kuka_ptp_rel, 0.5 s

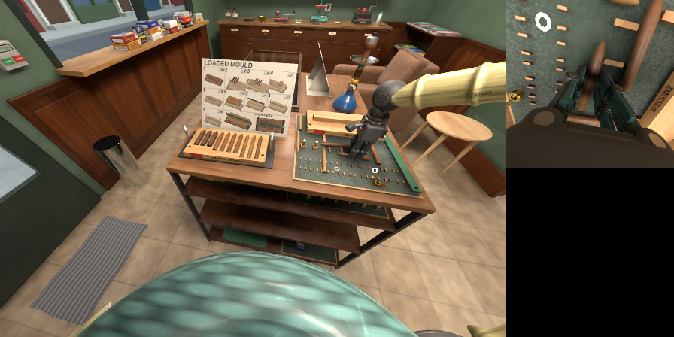R joints 144 44 25 113 118 61 139, 671 -331 33, 0 -1 -100, 99 -15 0, 25. Torso joints 506. Camera 128 9 492, 66 9 -74, 13 -99 0

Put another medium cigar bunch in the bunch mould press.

PTP_REL {A1 0.77, A2 0.10, A3 0.48, A4 -0.13, A5 0.65, A6 1.06, A7 -1.20}
GRIP(14.2)
